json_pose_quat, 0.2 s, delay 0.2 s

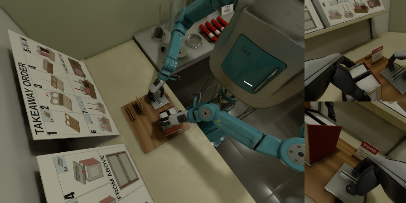R 402 -241 39, 3 22 -98, 99 -11 0, 37, tips 15 20 125, 21 72 126, 4 73 125. L 444 -70 136, -8 -42 -90, -98 20 -1, 96, tips 15 9 124, 21 -103 125, 4 -102 125. Base. Camera 671 111 883, -24 -37 -90, -81 58 -2
{"right": {"position": [0.402, -0.241, 0.039], "rotation": [0.072, -0.742, -0.662, -0.082], "gripper": 0.037, "thumb": [0.015, 0.020, 0.125], "index": [0.021, 0.072, 0.126], "middle": [0.004, 0.073, 0.125]}, "left": {"position": [0.444, -0.070, 0.136], "rotation": [0.167, 0.618, -0.755, 0.140], "gripper": 0.096, "thumb": [0.015, 0.009, 0.124], "index": [0.021, -0.103, 0.125], "middle": [0.004, -0.102, 0.125]}, "base": [0.000, 0.000, 0.000]}

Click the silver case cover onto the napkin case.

{"right": {"position": [0.401, -0.241, 0.038], "rotation": [0.072, -0.742, -0.661, -0.081], "gripper": 0.022, "thumb": [0.015, 0.027, 0.125], "index": [0.021, 0.061, 0.126], "middle": [0.004, 0.065, 0.125]}, "left": {"position": [0.445, -0.046, 0.172], "rotation": [0.180, 0.617, -0.752, 0.143], "thumb": [0.015, 0.022, 0.118], "index": [0.021, -0.118, 0.117], "middle": [0.004, -0.117, 0.120]}}
